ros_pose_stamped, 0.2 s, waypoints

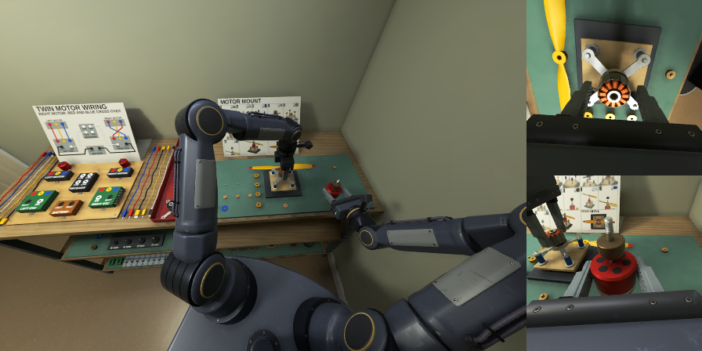R 504 -100 132, 78 57 -26, 59 -81 0, 57. L 542 113 114, 0 0 -100, -91 -41 0, 62. Base. Head 20 52. Camera 45 26 716, 58 21 -79, 35 -94 0
right_pose: {position: {x: 0.5040, y: -0.0998, z: 0.1319}, orientation: {x: -0.755, y: -0.245, z: -0.578, w: 0.189}}
right_gripper: {position: 0.0573}
left_pose: {position: {x: 0.5424, y: 0.1129, z: 0.1142}, orientation: {x: -0.840, y: 0.542, z: 0.000, w: 0.002}}
left_gripper: {position: 0.0625}
base: {forward: 0.0000, left: 0.0000, turn_left: 0.000}
head: {pan: 0.352, tilt: 0.901}

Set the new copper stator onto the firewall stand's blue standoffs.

right_pose: {position: {x: 0.5037, y: -0.0994, z: 0.1327}, orientation: {x: -0.754, y: -0.245, z: -0.579, w: 0.188}}
right_gripper: {position: 0.0474}
left_pose: {position: {x: 0.5404, y: 0.1144, z: 0.1333}, orientation: {x: -0.841, y: 0.541, z: -0.001, w: 0.003}}
base: {forward: 0.0000, left: -0.0001, turn_left: -0.001}
head: {pan: 0.336, tilt: 0.898}
